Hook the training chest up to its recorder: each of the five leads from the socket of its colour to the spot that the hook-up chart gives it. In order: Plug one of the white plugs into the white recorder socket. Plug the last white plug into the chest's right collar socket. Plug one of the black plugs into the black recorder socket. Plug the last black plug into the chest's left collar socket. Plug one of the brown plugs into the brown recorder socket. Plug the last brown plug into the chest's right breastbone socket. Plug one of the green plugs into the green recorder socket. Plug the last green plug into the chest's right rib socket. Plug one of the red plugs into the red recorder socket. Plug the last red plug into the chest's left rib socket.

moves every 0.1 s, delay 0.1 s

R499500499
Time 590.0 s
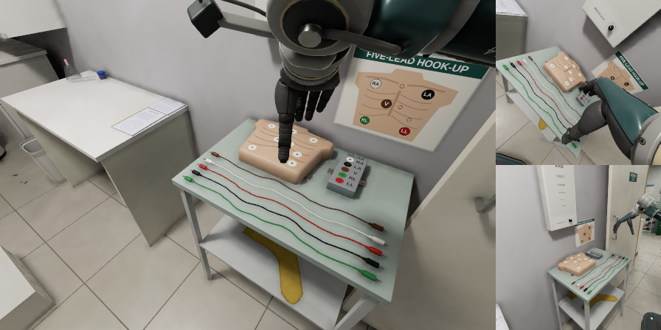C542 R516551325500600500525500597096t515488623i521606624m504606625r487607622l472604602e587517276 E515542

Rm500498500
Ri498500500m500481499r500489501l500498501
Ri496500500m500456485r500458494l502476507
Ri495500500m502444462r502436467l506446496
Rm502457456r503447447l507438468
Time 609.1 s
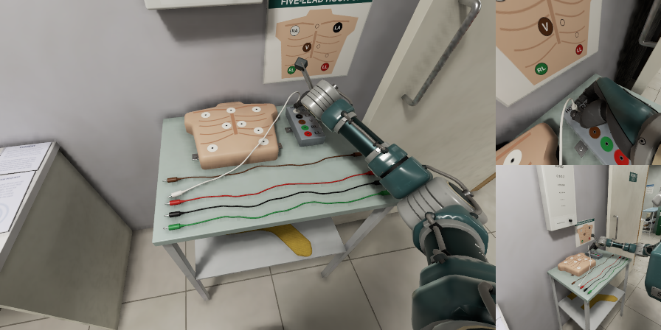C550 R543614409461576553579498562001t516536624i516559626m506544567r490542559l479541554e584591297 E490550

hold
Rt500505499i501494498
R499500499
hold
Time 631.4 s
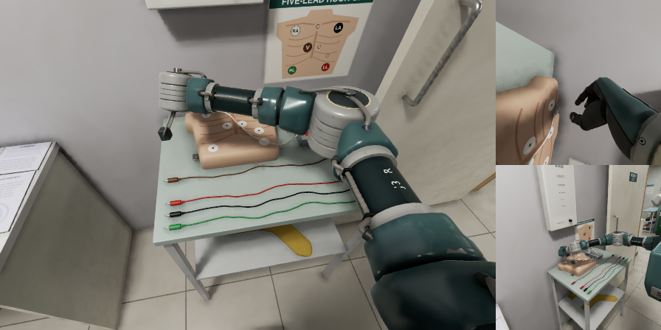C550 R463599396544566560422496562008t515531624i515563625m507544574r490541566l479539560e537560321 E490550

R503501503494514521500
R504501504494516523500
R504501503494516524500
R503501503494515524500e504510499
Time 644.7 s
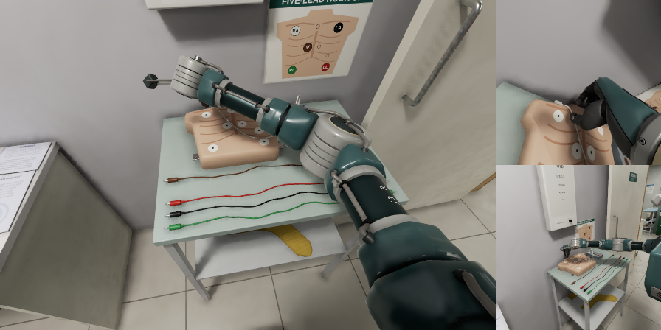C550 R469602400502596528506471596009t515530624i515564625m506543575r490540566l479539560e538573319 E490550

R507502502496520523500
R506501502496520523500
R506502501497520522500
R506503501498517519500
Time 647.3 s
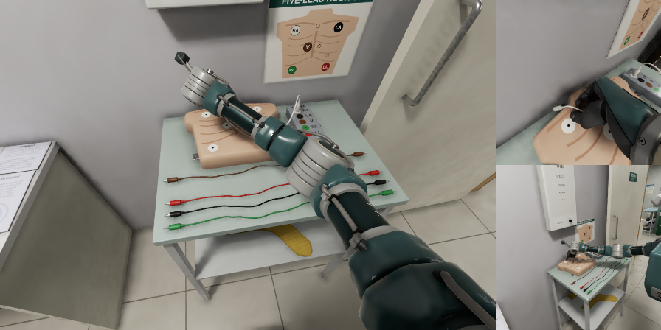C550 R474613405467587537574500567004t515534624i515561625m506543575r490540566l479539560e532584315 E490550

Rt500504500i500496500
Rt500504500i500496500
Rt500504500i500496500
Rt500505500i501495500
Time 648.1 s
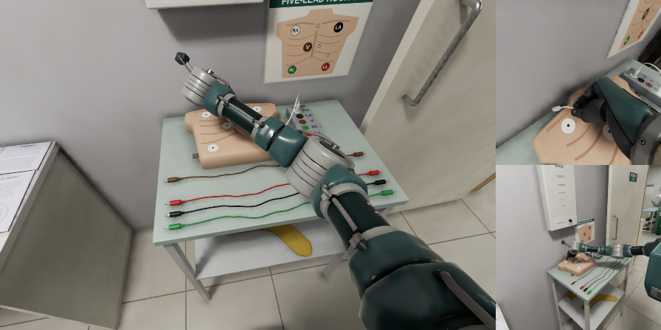C550 R474613405467587537574500567000t515540626i516555626m506543575r490540566l479539560e533584315 E490550

Rt500509497i501490497m500500498r500500499l500500499
Rt501513495i502486495m500500497r500500497l500500497
Rt501515494i502484494l501500497
R499497498m500500497r500500497
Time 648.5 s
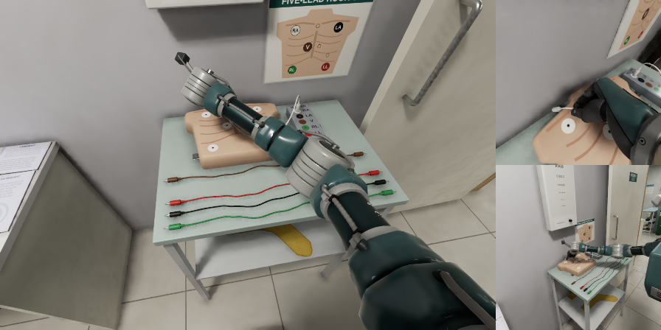C550 R474613405467587537574500567000t515540626i516554626m506543573r490540565l479539559e533584315 E490550

R499494498m500500497r500500497l501501497
R500489498m500500497
R501485497m501500497r500500497
R502479495m501500497r500500497l500500498
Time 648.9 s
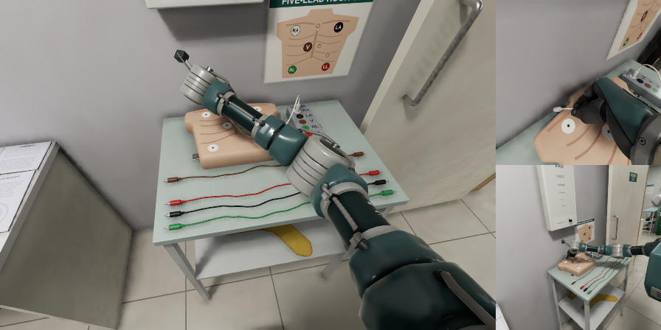C550 R474611405467587537574500567000t515539625i516554626m506543569r490540561l479540555e533583315 E490550

R502473492500499499500m500500497l500500498
R504471487500495500500m500500497r500501497l500500498e515491504
R505473481500490500500m500500497l500501498
R508480477500486500500
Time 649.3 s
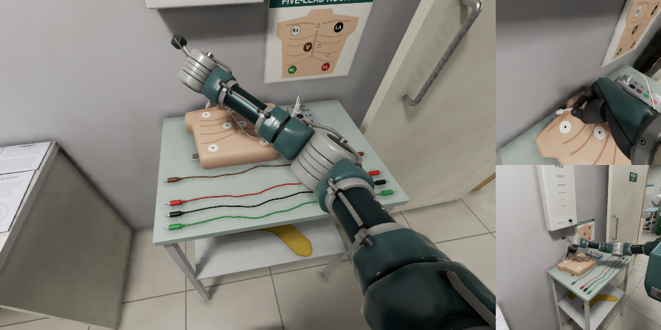C550 R475601402466587536572500569000t515539625i516554626m506544566r490540558l479540553e536580316 E490550

R508486474500484500500m500501498r499501499
R508491473500483500500l500501499
R508494472500484500500m500501499r499502499
R507498474500487500500t501516495
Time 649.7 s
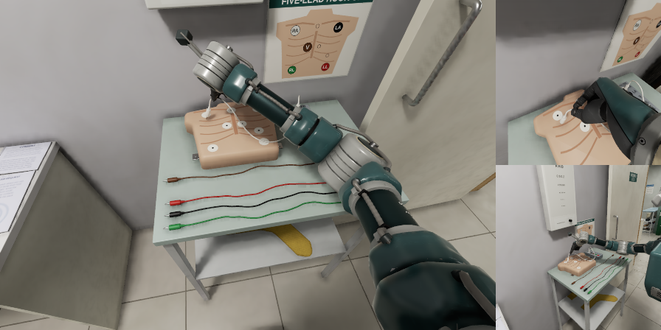C550 R478595392459587528556500583000t515539625i516554626m507544563r490541556l478541551e550582315 E490550

R505499479500490501500e524504493
R503500485500494501500
R503500489i503485495
R501500493
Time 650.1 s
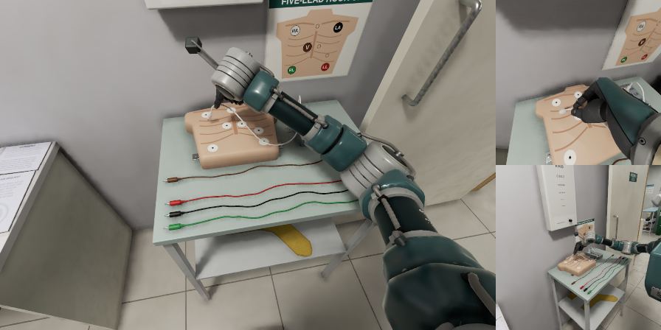C550 R480594383455586522543500590000t515540625i516554626m507545563r490543556l478542551e559584313 E490550

hold
hold
hold
hold
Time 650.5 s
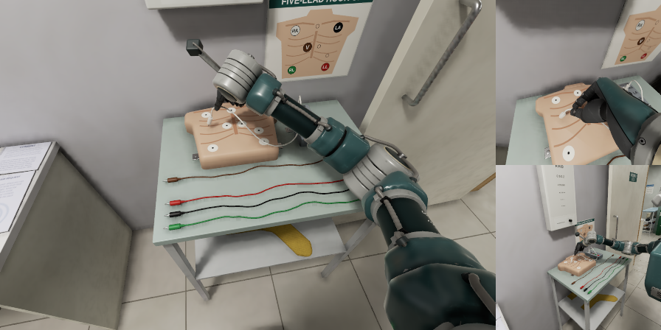C550 R481594381455586521543500591000t516539626i518553626m507545563r490543556l478542551e560585312 E490550

hold
hold
hold
R501502498
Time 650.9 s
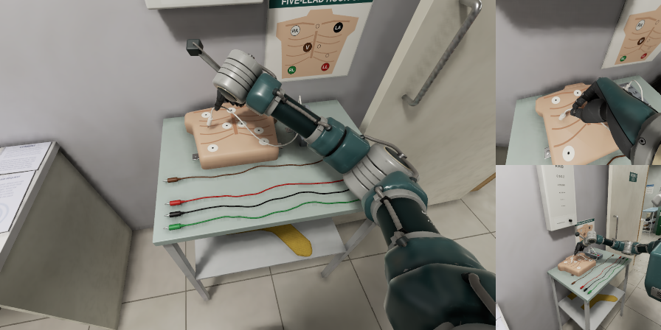C550 R481594381455586521543500590000t516539626i518553626m507545563r490543556l478542551e560585312 E490550

R504504497500499500500
R508508496500496500500
R510510496500493500500
R512513495501491501500
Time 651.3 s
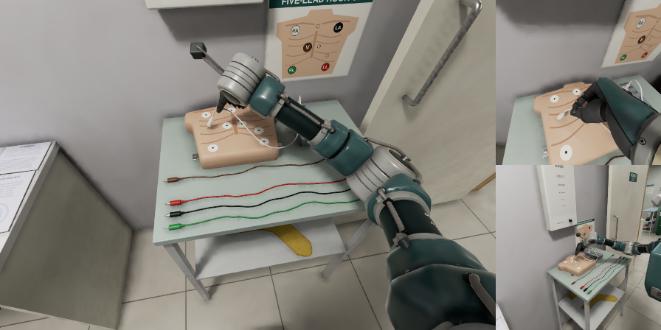C550 R483596381454587520540500591000t516539626i518553626m507545563r490543556l478542551e563586311 E490550

R513515495501489502500
R514517495501488502500
R514517495500488501500
R514518495500490501500
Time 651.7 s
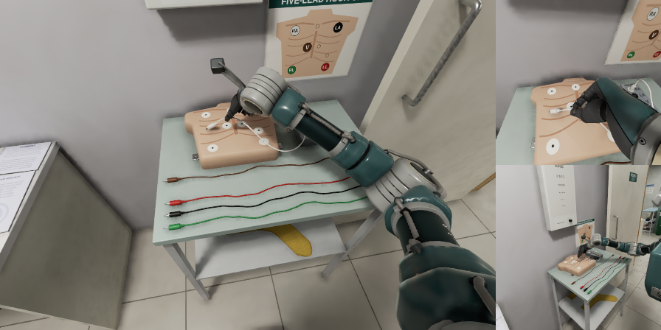C550 R488603379450585514526500597000t516539626i518553626m507545563r490543556l478542551e572589305 E490550

R513518495501492501500
R511517495
R509513496500498500500
R506509497
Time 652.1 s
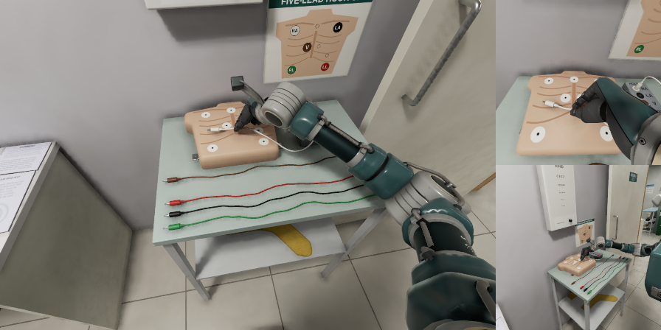C550 R494610377448585508515500599000t516539626i518553626m507545563r490543556l478542551e580591300 E490550

R504505498
R501502498t499510496i500492497m500500502r500499502l500499501
Rt499500498i498502499m500498507r500498506l501498505
Rt499492498i498509499m500499507l500499506
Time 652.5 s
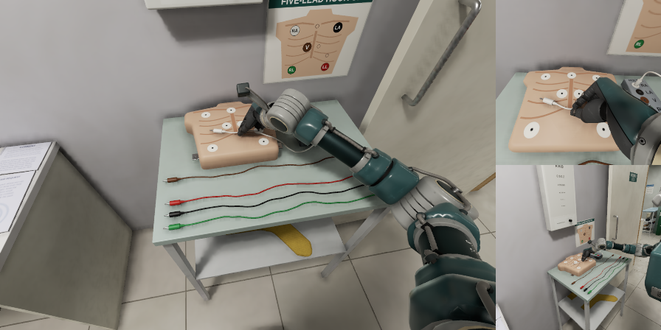C550 R496613376448585507514500599000t516539626i518553626m507545563r490542556l478542551e582592298 E490550

Rt499491499i498511499m500500506l501498507
Rt500490499i499511499m500500505r500500502
Rt500496500i499505500r500500502
Ri500501500m499500502
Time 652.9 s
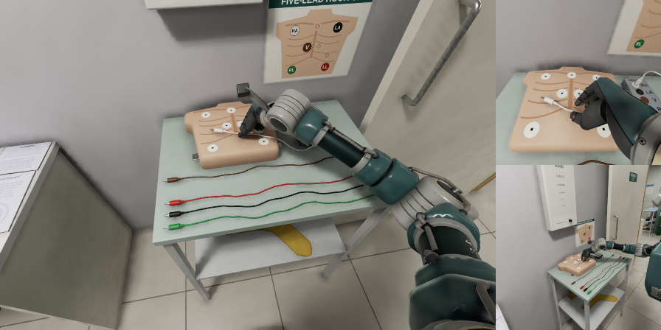C550 R496613376448585507514500599008t515531624i515563625m507544571r490541562l479539558e582592298 E490550

Ri500499501m499500501r500500502l500500501
Rr500500502
Rm500500501r500500502
hold
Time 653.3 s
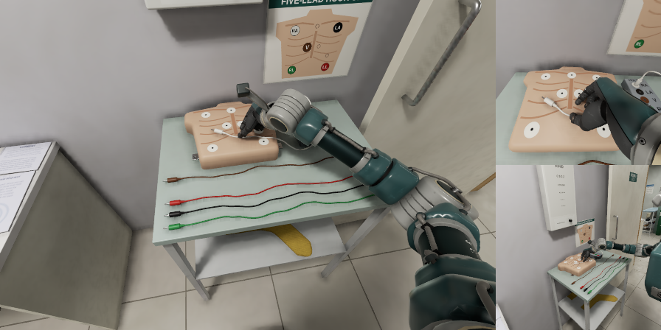C550 R496613376448585507514500599009t515530624i515564626m506543573r490540564l478539560e582592298 E490550

hold
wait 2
R499496499
R499492499
R496487499500501501500e500494504
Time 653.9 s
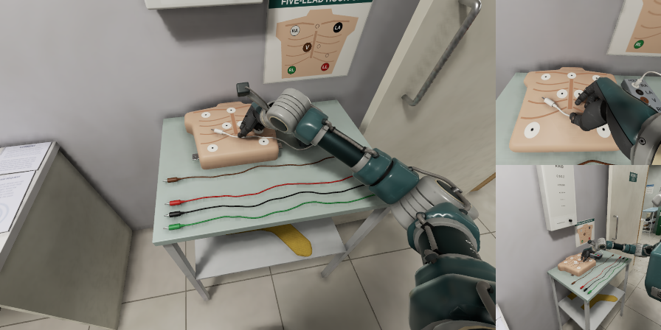C550 R496612376448585507514500599009t515530624i515564626m506543574r490540566l478539560e582592298 E490550

R491484499501502502500
R482488501501504505500
R473495501501505508500
R472500501501504506500
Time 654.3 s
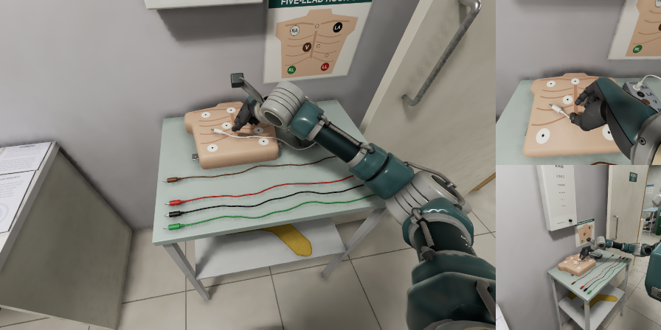C550 R490607377444582510518500598009t515530624i515564626m506543574r490540566l478539560e579591301 E490550

R477501501501502503500
R485500501
R490500500
hold
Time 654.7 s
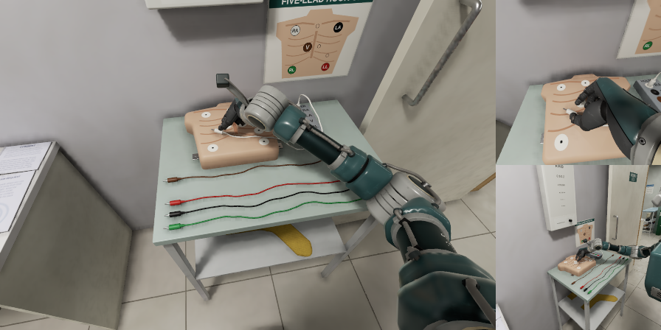C550 R482607378440579513521500598009t515530624i515564626m506543574r490540566l478539560e572594302 E490550

R497500499
R499500499
hold
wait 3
R498502498500505500500
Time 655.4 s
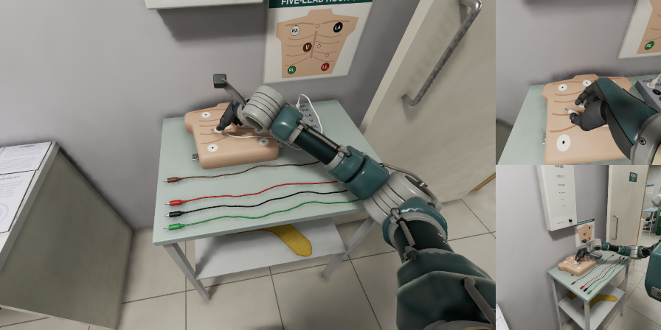C550 R481608378440579513521500598009t515530624i515564626m506543574r490540566l478539560e571594303 E490550

R497505498500510500500
R495507498500512500500
R495507498501511500500
R497510498501507500500
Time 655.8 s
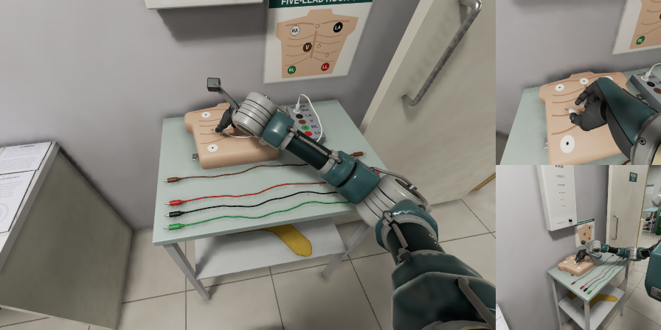C550 R480610378442579521534500594009t515530624i515564626m506543574r490540566l478539560e568597303 E490550

R498513499500503500500e498504498
R499512500
R499507500t500502501i500496500
R499504498t500504501i501494500
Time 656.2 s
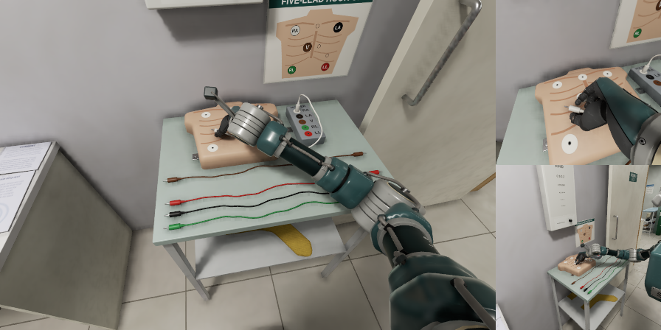C550 R480615378443579523538500593009t515530624i515564626m506543574r490540566l478539560e566599302 E490550

R499504498
Rt499506500i501493500
Rt498507500i500494500
Rt498503499i500498499
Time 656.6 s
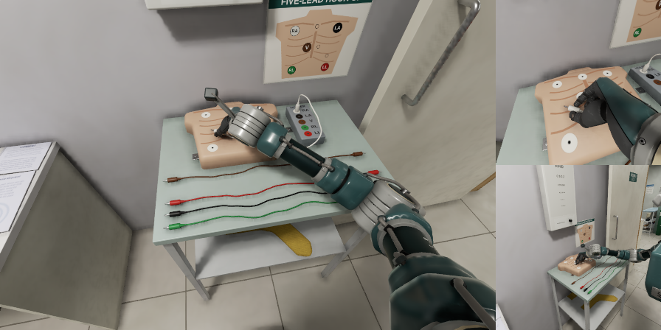C550 R479615378443579524538500593003t517533625i516558626m506543574r490540566l478539560e566600302 E490550

Rt499507497i501495497m500500499l500500499
Rt499511496i502490496m500500497r500500498l501500498
Rt499514495i502488495r500500497l501500497
Rm500500497
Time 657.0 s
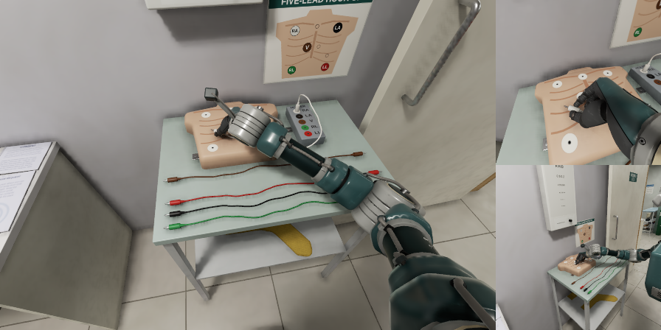C550 R479615378443579523538500593001t517534625i517556625m506543572r490540565l479539559e566600302 E490550

Ri501489496m500500497r500500497l501501497
R499502499m500500497r500500497
R499500498m500500497l501501498
R500496497m500500497r500501497l500500498
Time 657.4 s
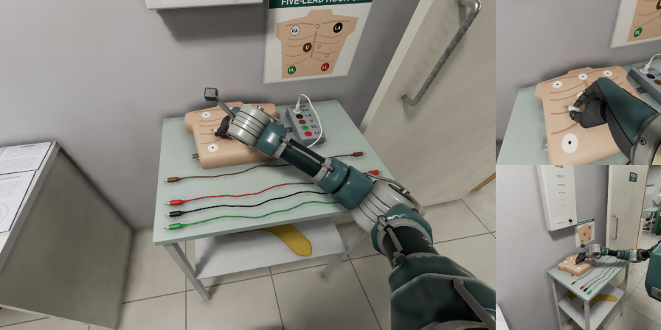C550 R479615378443579524538500593001t517534625i516556625m506544569r490540561l479540555e566600302 E490550

R501489493501499499500
R502483489502497499500t500510497i502490497m500500497r500501497l500500498
R503484484505492499500t500507498i501493498m500500497l500501498
R504487480509486499500t501505499i501494499m500501498r500501499l500501499
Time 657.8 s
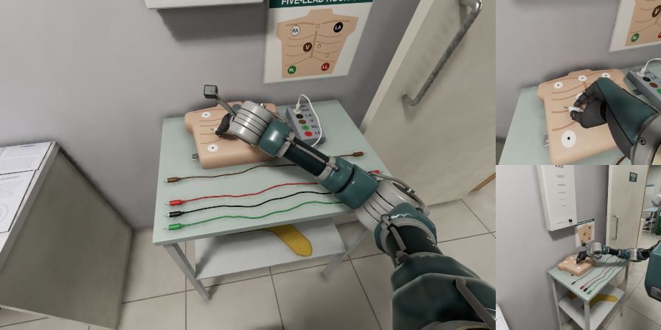C550 R480610375443579523535498594001t516535624i516557626m506544566r490541558l479540553e568599302 E490550

R506492475512481499500i501494498m500501500r500501500l500501500
R507495472513479499500m500500502r500500501l500500501e539493480
R507498470514478499500t501507498e539490479
R506501470513479499500t501509498i501493498m500500501e536490479
